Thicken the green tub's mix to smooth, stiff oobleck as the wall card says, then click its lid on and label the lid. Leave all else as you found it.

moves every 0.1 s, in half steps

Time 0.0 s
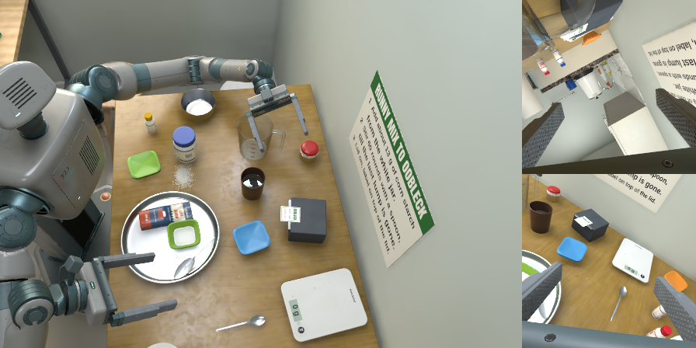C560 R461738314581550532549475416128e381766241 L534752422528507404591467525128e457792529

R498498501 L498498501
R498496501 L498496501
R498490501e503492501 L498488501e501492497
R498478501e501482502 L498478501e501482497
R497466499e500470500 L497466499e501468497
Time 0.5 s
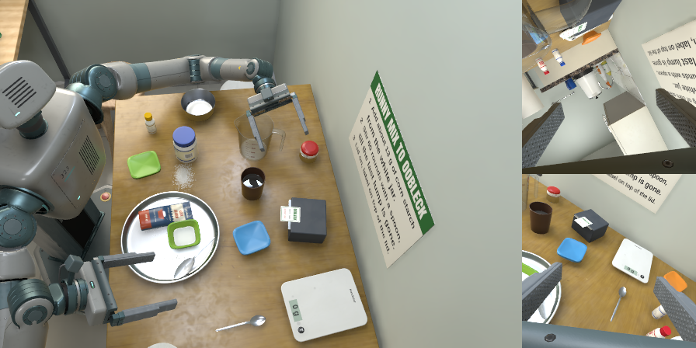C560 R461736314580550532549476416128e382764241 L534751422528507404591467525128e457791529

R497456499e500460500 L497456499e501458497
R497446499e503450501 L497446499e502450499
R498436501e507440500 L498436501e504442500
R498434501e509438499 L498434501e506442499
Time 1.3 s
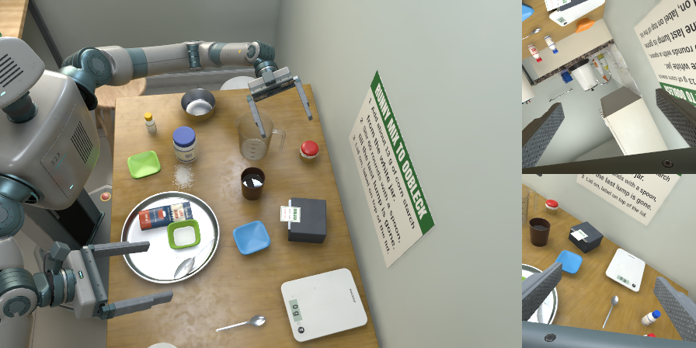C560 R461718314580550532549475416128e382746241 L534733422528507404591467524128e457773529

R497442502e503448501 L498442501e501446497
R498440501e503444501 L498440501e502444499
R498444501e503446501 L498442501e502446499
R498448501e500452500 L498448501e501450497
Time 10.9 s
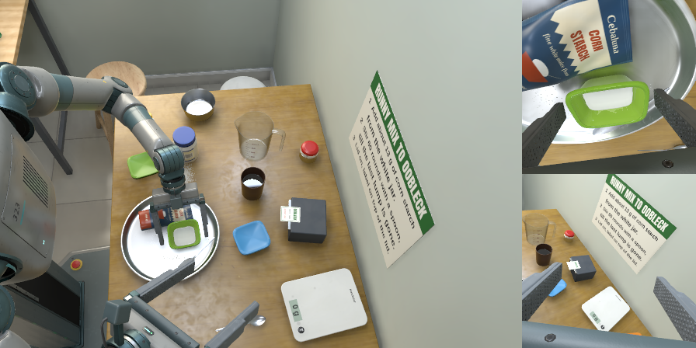C560 R496674295560550563579476444128e455702195 L461802363512583445598500521120e399758465

hold
hold
hold
hold
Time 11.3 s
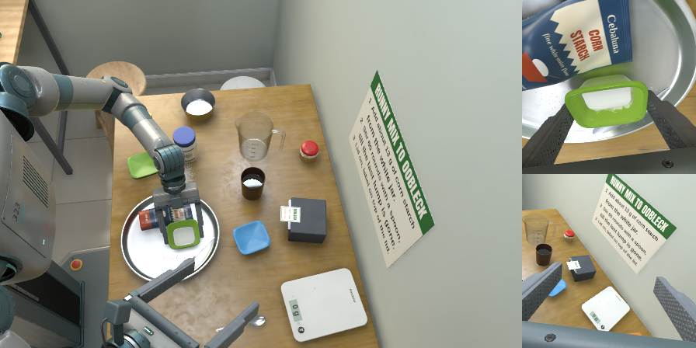C560 R496674295560550563579476444128e455702195 L461802363512582445598500521096e399758465

L498498502500500500496
hold
hold
L498488500
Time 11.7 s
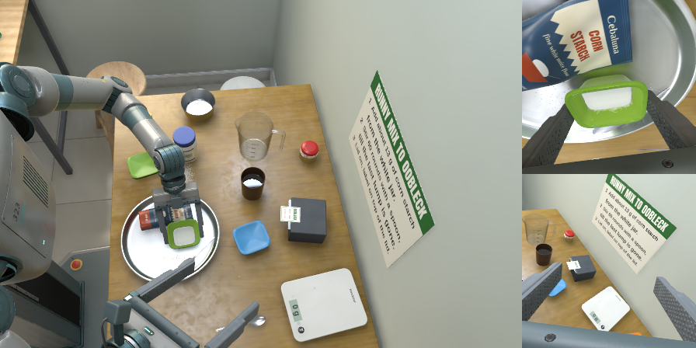C560 R496674295560550563579476444128e455702195 L461802364512582445598500521095e399758465

L498474500
L502452498500498500500
L512438495500496500500
L533436485500492500500
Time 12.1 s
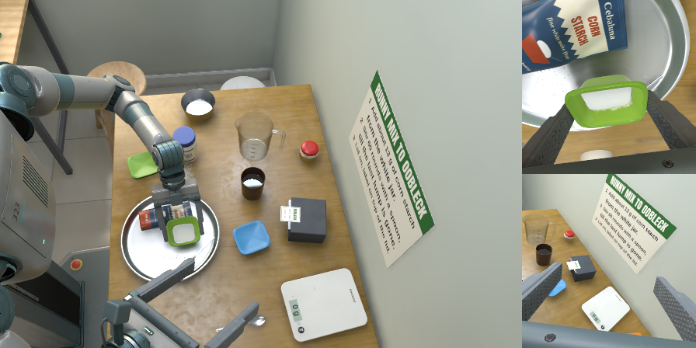C560 R496674295560550563579476444128e455702195 L462794363513583445597500523095e402757466

L558448474500488500500
L587466461500482500500
L606482453500478500500
L617492448500474500500
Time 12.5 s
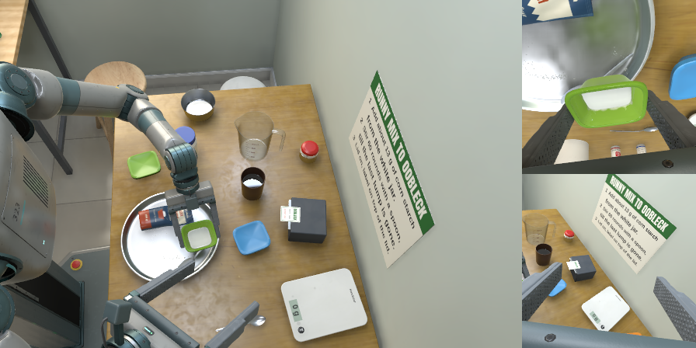C560 R497674295560550563579476444128e455702195 L477789356518583447594501533095e413758458

L621494446500474498500
L625496445502474498500
L625498447502476498500
L627500447502476498500
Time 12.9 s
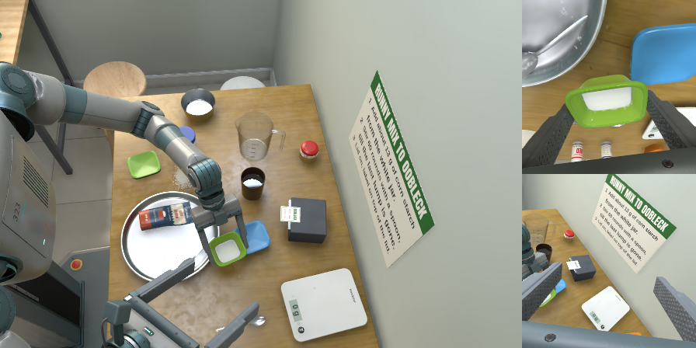C560 R497674295560550563579476444128e455702195 L499789347525583450589501546095e427759443

L625500447500476498500
L625500447500476498500
L625500447500476498500
L624500450500476498500
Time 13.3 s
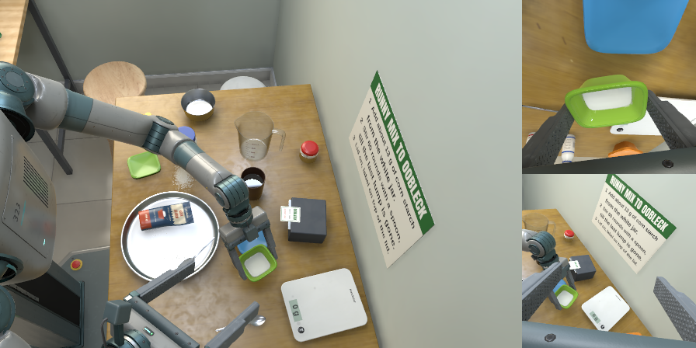C560 R497674295560550563579476444128e455702195 L521789337531583454582501558095e440756428

L620500452500476498500
L616500454500478498500
L610500457502480498500
L605502459502480498500
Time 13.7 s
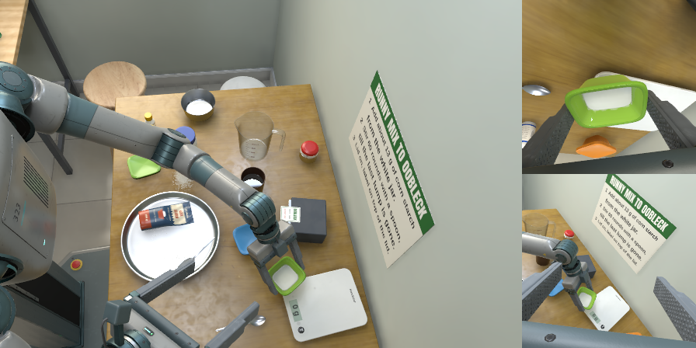C560 R497674295560550563579476444128e455702195 L541790329537583459574501568095e450750412

L599502460500482496500e545458407
L591506465500482496500
L581508468500484498500
L566516475502488498500
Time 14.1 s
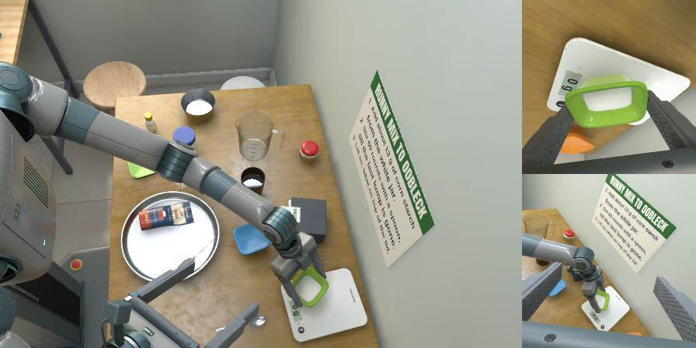C560 R497674295560550563579476444128e455702195 L556791322541583463567501574095e458743397

L549522483502490498500e527458447
L529532491e519470470
L514534499
L502530504
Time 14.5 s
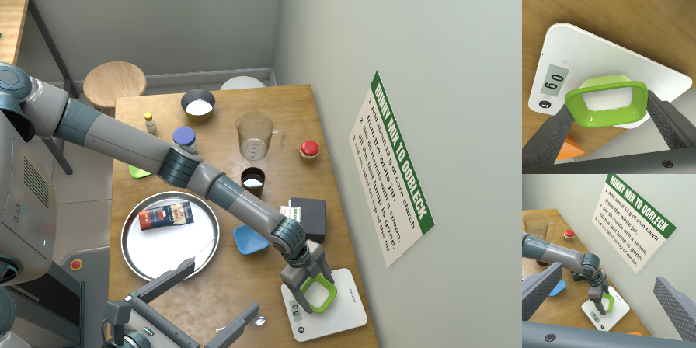C560 R497674295560550563579476444128e456702195 L562797320543583465564499577095e461737391

L498520504
hold
hold
hold
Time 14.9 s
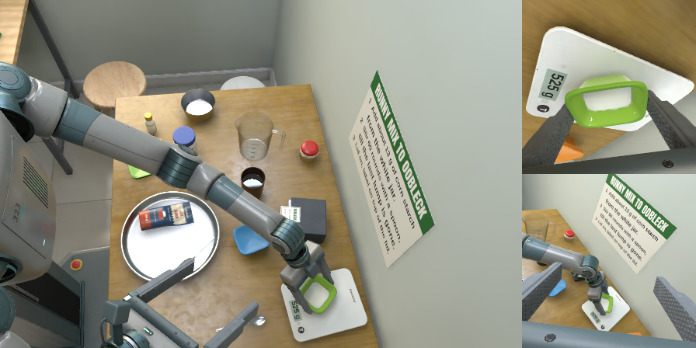C560 R496674295560550563579476444128e456702195 L562798320543583464564499577095e461738391

hold
L496506502500500502522
hold
hold
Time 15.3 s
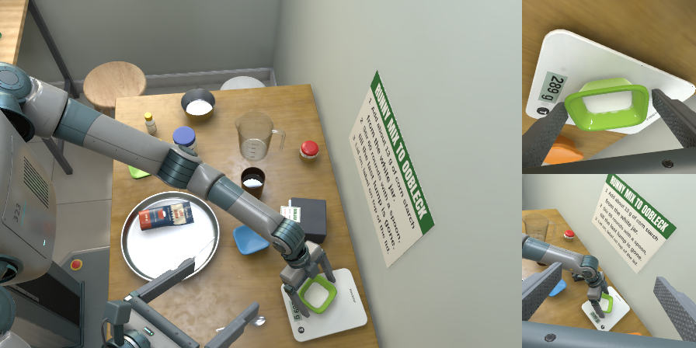C560 R497674295560550563579476444128e456702195 L562800320543583464564500577117e461738390

L498496502
L493486507
L487474511
L472458523498498500500
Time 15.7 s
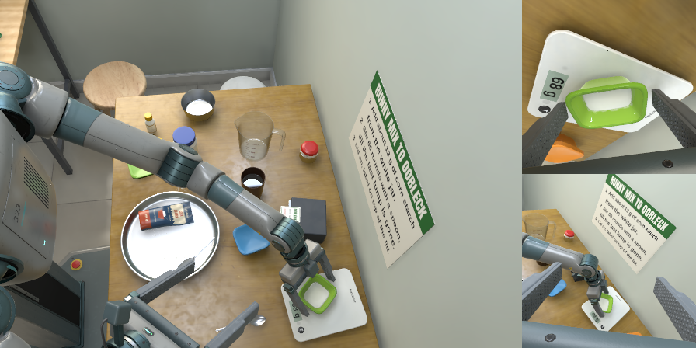C560 R496674295560550563579476444128e456702195 L561797321543583464564500577117e461738392

L453438535494492503500
L427432550485482508500
L399434560471468515500
L381446572460456522500e417584597
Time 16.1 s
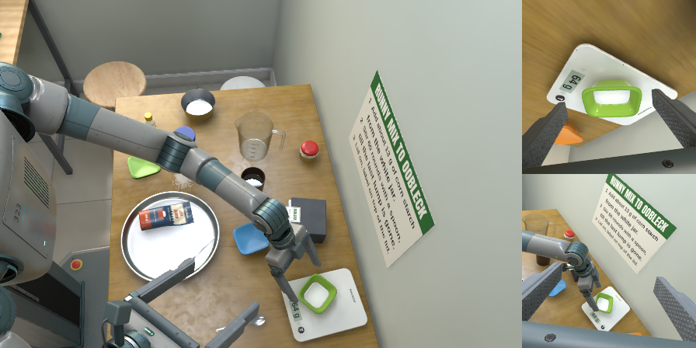C560 R497674295559550563579476444128e456702195 L548787329543581461554511584117e456745406

L369452579452448527500
L368460587451444531495
L371466593451444533500
L375472601451446535500
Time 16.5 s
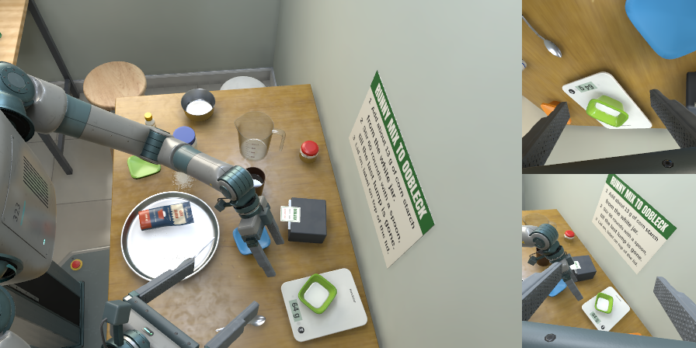C560 R496674295560550563579476444128e455702195 L527780344544577453521543588112e437760421

L378478609449448535500
L383482618449448537500
L386488626450450539500e365550562
L388490632450450541500e365538558
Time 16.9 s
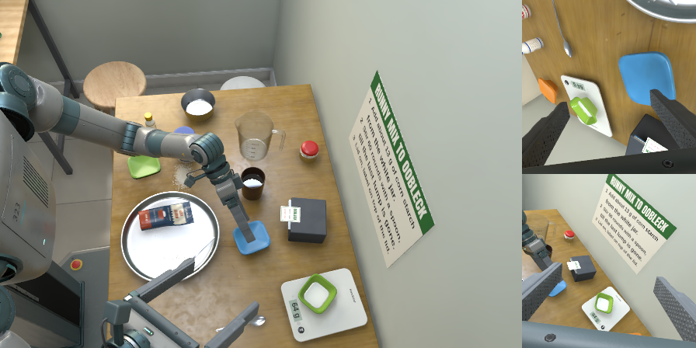C560 R496674295560550563579476444128e455702195 L507777364544571444484567572112e415771433

L391492633450452543500e363528556
L391492633452452545500e365516556
L393494633452454545500e367508553
L393494633450456547500
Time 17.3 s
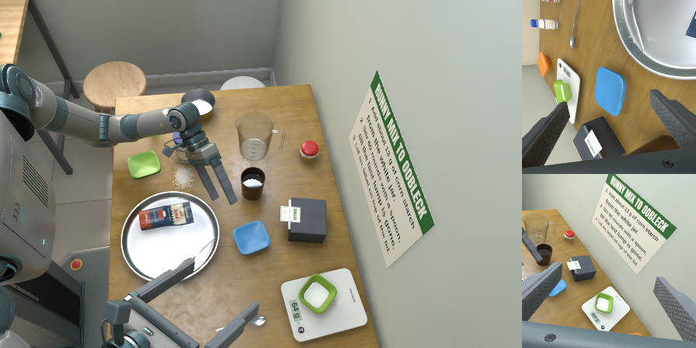C560 R496674295560550563579476444128e455702195 L489775387543565437449575542112e391775443

L393494635450458547500
L395494633453460549500
L401496632455462549500e388480541
L408500628455464549500
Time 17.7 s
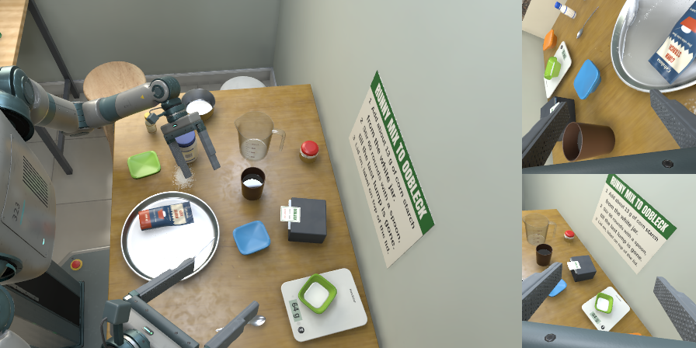C560 R496674295560550563579476444128e455702195 L472775409542558430423563506112e369772451

L418502627456466547500
L428506624458468546500
L436510621462470544500e447470533
L443514618464474544500e461472532
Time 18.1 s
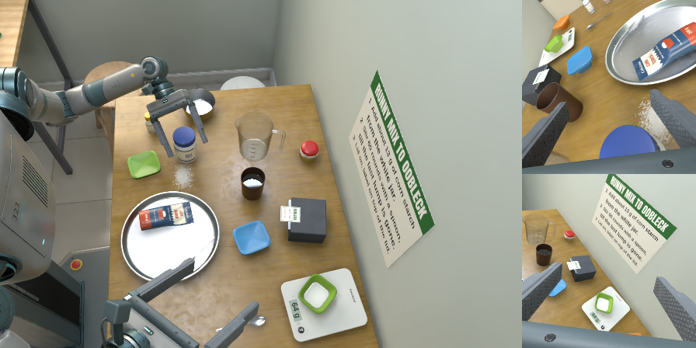C560 R496674295560550563579476444128e455703195 L460776430541551424410539478112e356768457

L449516616466476542500
L455516611466478540500
L456518605468480539500
L463514590473482533500
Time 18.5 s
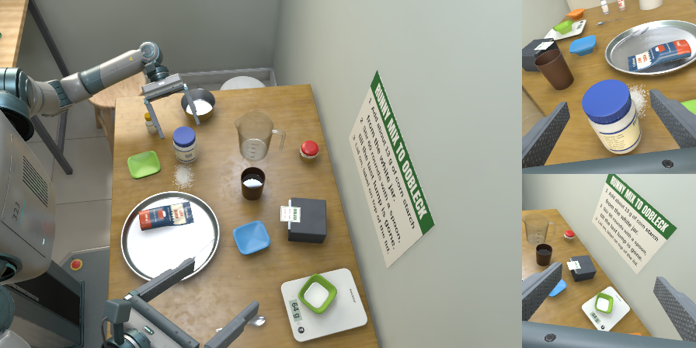C560 R496674295560550563579476444128e455703195 L452779449539545420408511461112e352762463

L472510567482488526500e500480524
L484506540489492515500e503490514
L492502519e505496506
hold
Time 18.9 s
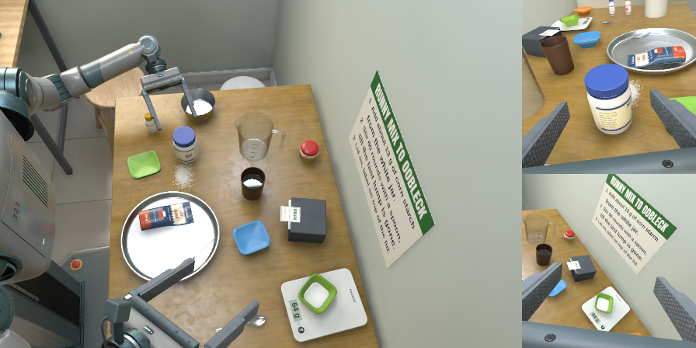C560 R496674295560550563579476444128e455702195 L450780456539543418410499457112e352760467

hold
hold
L503508488
L509520473
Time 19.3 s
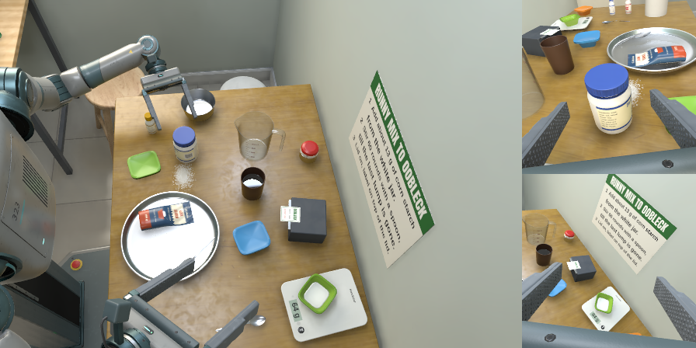C560 R496674295560550563579475444128e455702195 L450781455539543419410500457112e352760467

L519538452
L526550439
L528552437
L526550441e516532460
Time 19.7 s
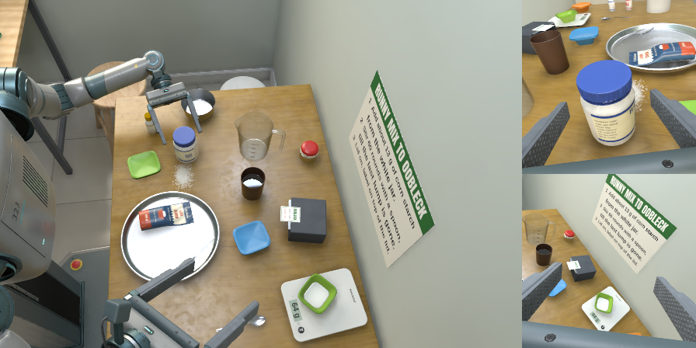C560 R496674295560550563579476444128e455702195 L454789446539543418410500457112e353764462

L523544449502500500500e517528464
L520538456
L515528466
L510518477
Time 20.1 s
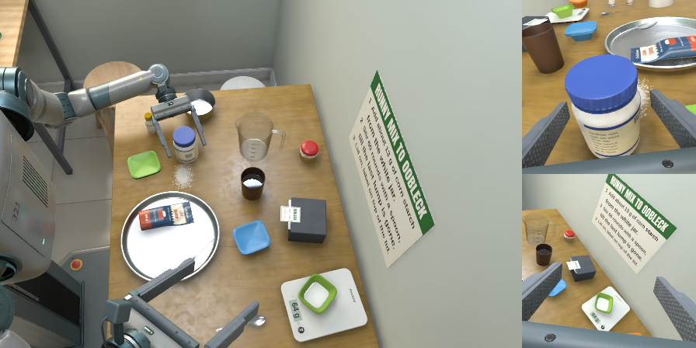C560 R496674295560550563579476444128e455702195 L458796438539544419410500457112e355768456

hold
hold
L498500500
L498500500500500500460
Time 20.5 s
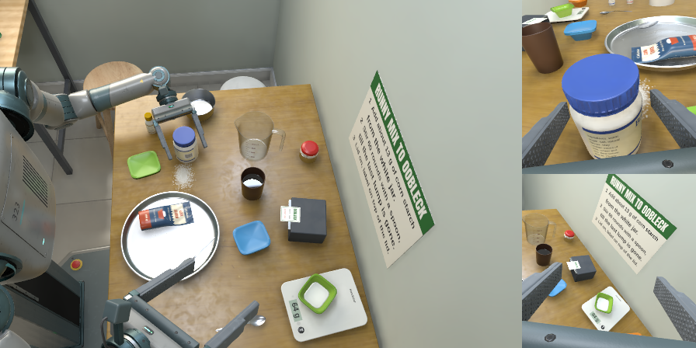C560 R496674295560550563579476444128e455702195 L458796437539544419410500457112e356769455

L498500500500500500460
L498498500500500500460
hold
hold
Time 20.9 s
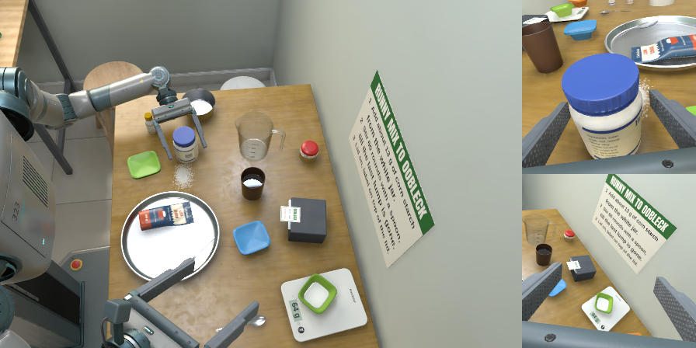C560 R496674295560550563579476444128e455702195 L458796437539544419410500457094e356769455

L498498500500500500460
L498498500500500500487
hold
hold
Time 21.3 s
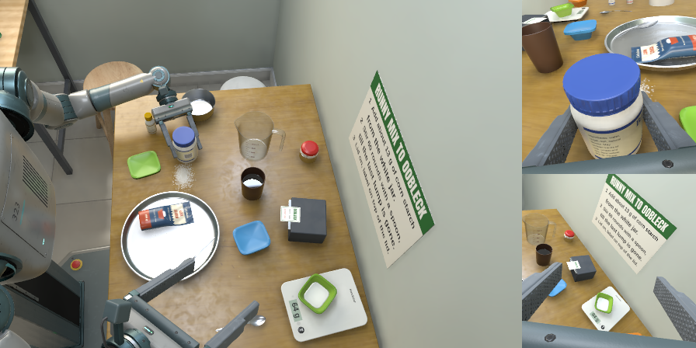C560 R496674295560550563579476444128e455702195 L458796437539544419410500457076e356769455

hold
R520486502512512517500 L498486500
R543480508524524536500 L500468498
R562492538536538559500 L506440497502500498500
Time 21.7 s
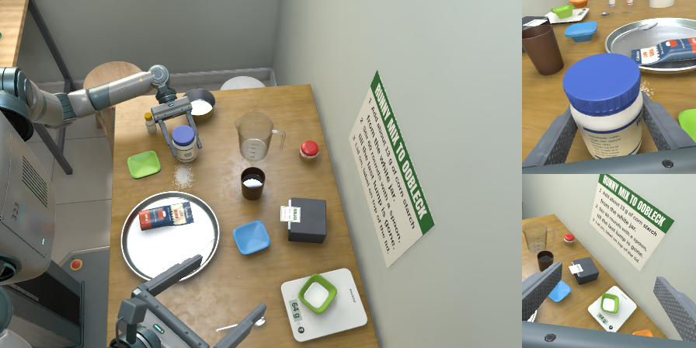C560 R501672296558552562577490436128e458701197 L458794437539544419410500457076e355768456

R565518572543548572500 L516416494504500496500e510490519
R563546608546554578500 L535394488507500493500e526488524
R557564629546558578472 L554382481511500491500e549488529
R552576640544562576500 L577378470515500488500e573486531
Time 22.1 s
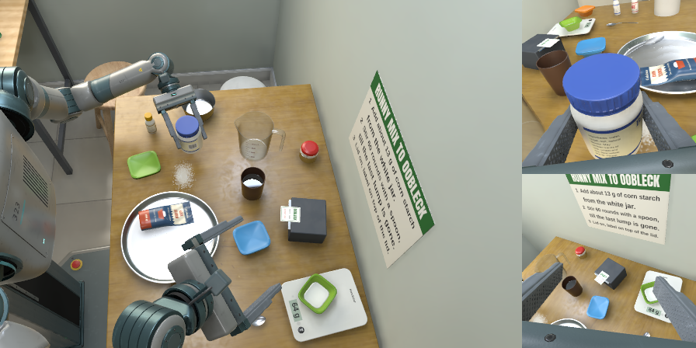C560 R512680314551561560546539420110e475701213 L465776435540547421410505457076e359766460

R548580642542564574500e588550654 L595384464517498486500
R548580640542566574500e572552656 L612398459519498486500
R548580640539566572500e556538635 L626412455519498486500
R546578636537568571500e543532626 L638428450521498486500
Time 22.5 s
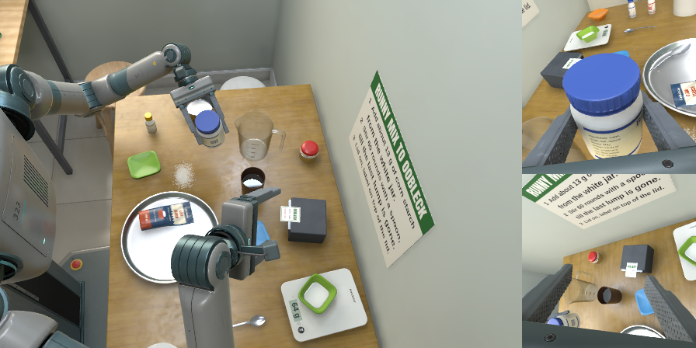C560 R521694338545569557491567426100e489708239 L485760428544552427411517458076e377764464

R543576630533566565500e533534627 L647438447521498484500
R537574625530564561500e523546632 L651446445521498484500
R534574619528562558500 L651452447521496484500
R529572614525558554500 L646464449521496486500
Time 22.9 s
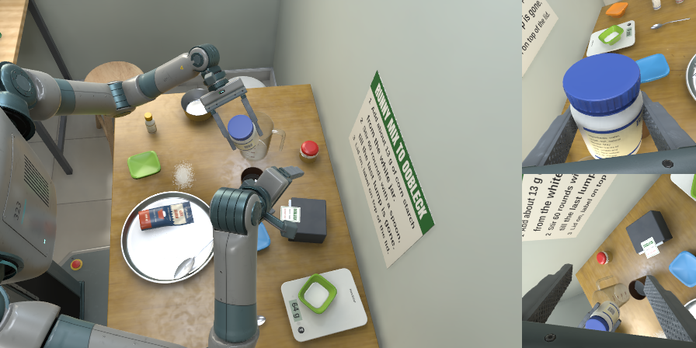C560 R528707359539575553442565451100e494714261 L511751419550557434413529460076e403759462

R525570608523556550500 L640478450521496486500
R522568604521554546500 L632496455521498486500
R520568601518554542500 L624514456519498486500
R520566601516552541500 L615528460519498488500
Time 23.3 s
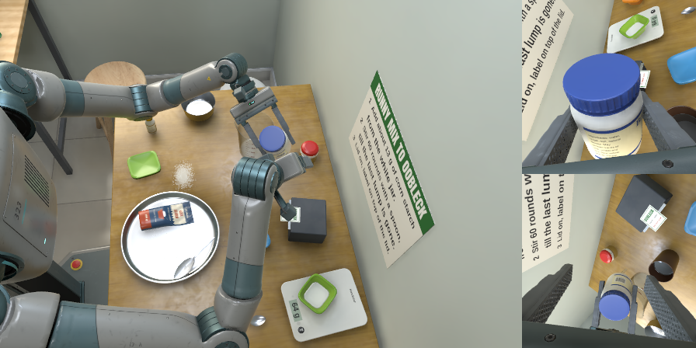C560 R533719378534579550415549481100e493721281 L533751412555560441416540463076e422754456

R518566599516552541500 L601538464517498488500e567492443
R517564595514550539500 L580534472513498491500
R517560587514548537500 L556528480509498493500
R513546569511538527500 L529516489
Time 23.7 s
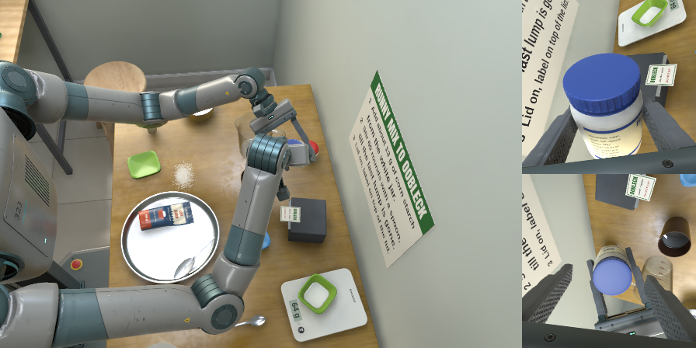C560 R536730394529583547404528510100e490725298 L547756407558561446419547465076e431753448

R509532547508528519500 L512506495
R504516524
hold
L498498496
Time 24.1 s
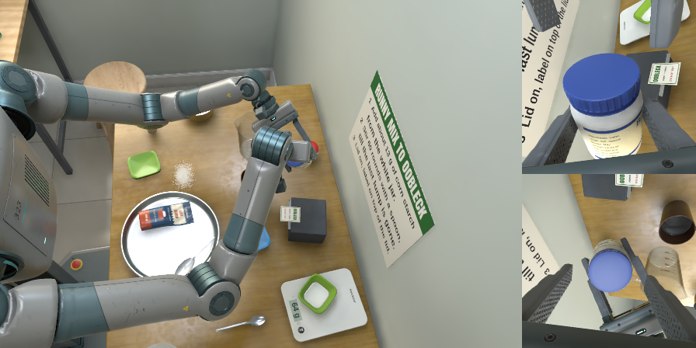C560 R537733399528584547404521520100e488726305 L548757407558561447419547465076e432753447

hold
R498498498500500500500
hold
hold
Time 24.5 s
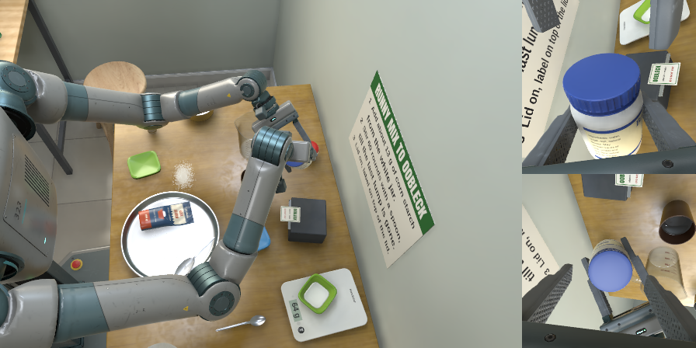C560 R537733399528584547404521520100e488726305 L548757407558561446419547465076e432753447

L498496496
hold
hold
R503512510 L498496496
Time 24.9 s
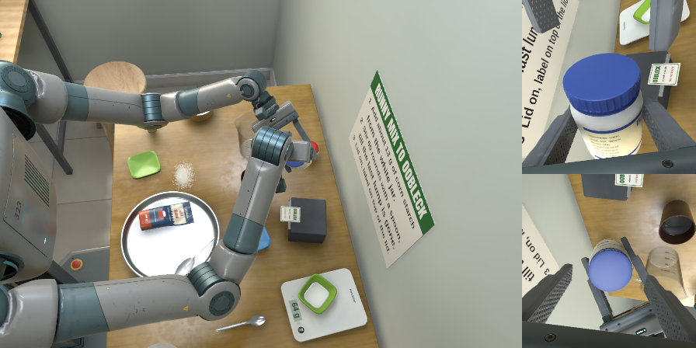C560 R537733399528584547404521520100e488726305 L548757407558561447419547465076e432753447

R506528521
R511542529
R513544529502500500500
R510536521
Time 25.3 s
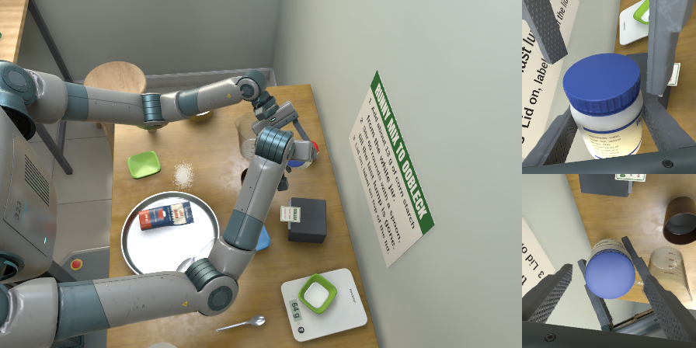C560 R540740404528584547404521520100e486727308 L548757407558561447419547465076e432753447

R505524514
R503512506
R500504500
hold
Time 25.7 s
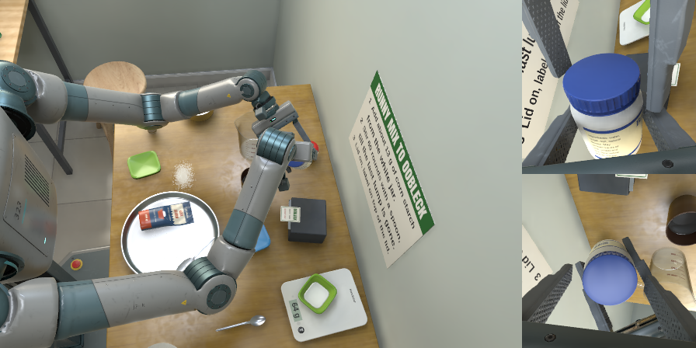C560 R540743406528584547404521520100e486728309 L548757407558561446419547465076e432753447

hold
R498496496500500500460
hold
hold
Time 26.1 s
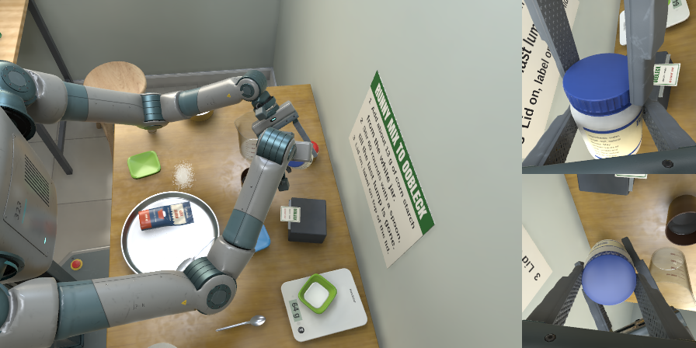C560 R540743406528584547404521520070e485728309 L548757407558561446419547465076e432753447

hold
hold
hold
hold
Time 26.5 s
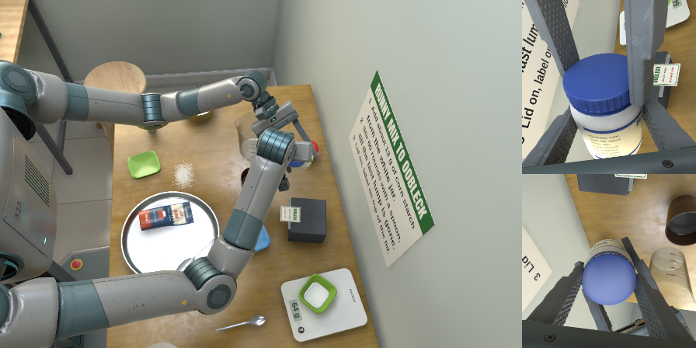C560 R540743406528584547404521520070e486728309 L548757407558561447419547465076e432753447

R500498498497490492500
R498498498492474485500
R498498496483448470500
R498496496473420454500
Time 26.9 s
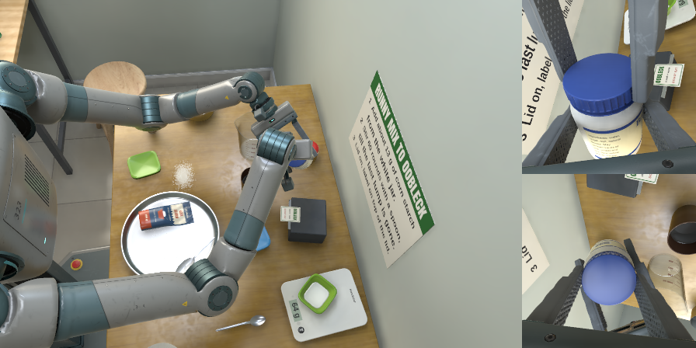C560 R540743406528584547405530503070e486727308 L548757407561560448421548462076e431754446

R498496496466400441500
R500496498463390435500
R500496498463388435500
R500494498463388435500
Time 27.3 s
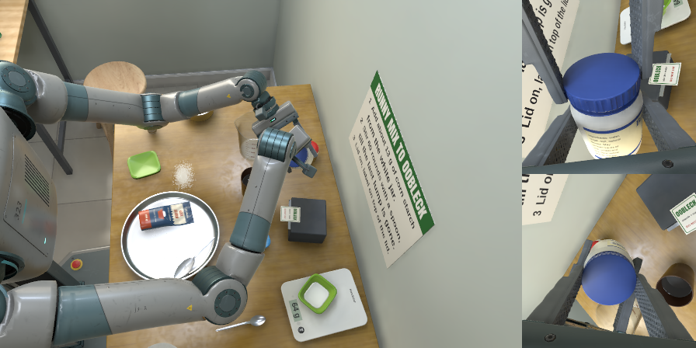C560 R540743405528584547438553442070e491720302 L548757407559561447419547465076e432753447

R500494498465388435500
R498494498465388435500
R500494498465388435500
R500494498466388437500
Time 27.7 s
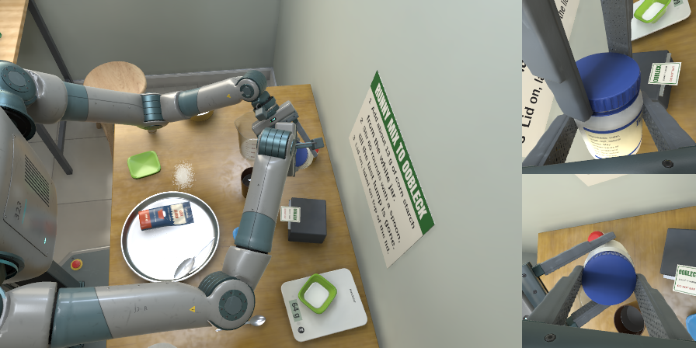C560 R540743405528584546508546411070e495712297 L548757407559562447419547465076e432753447

R500494498466388437500
R498494498468388437500
R498494498468388437500
R498494498466388437500
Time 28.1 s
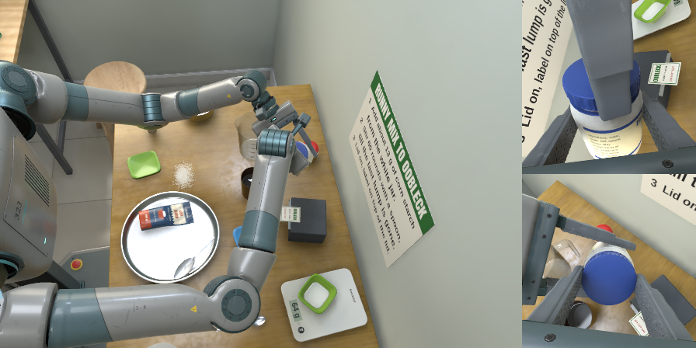C560 R540743405528584546573512433070e498704294 L548757407559562448419547465076e432753447

R498494500466388437500
R498496500466388439500
R498496500466388439500
R498494498466388439500
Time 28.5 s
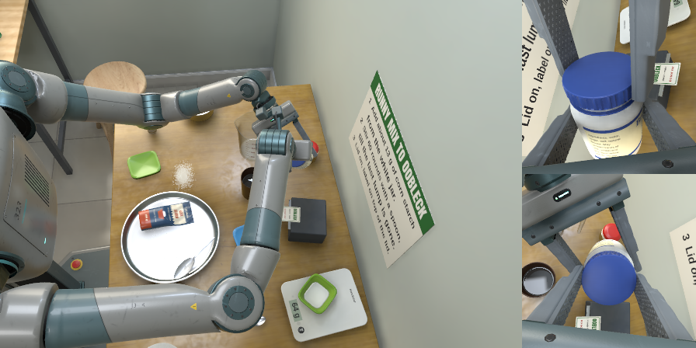C560 R540743405529584546595471493070e500697292 L548757407558562447419546465076e432753447

R498494498466388439500
R496494498466388439500
R496496498464388439500
R496496498464390439500
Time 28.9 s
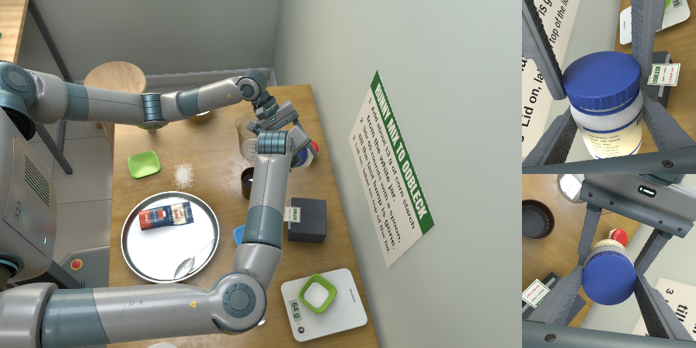C560 R540742405529583547562446557070e501691291 L548757407558562447419546465076e432753447

R496496498464390439500
R498496498462390439500
R498496498462388439500
R498496498462390439500
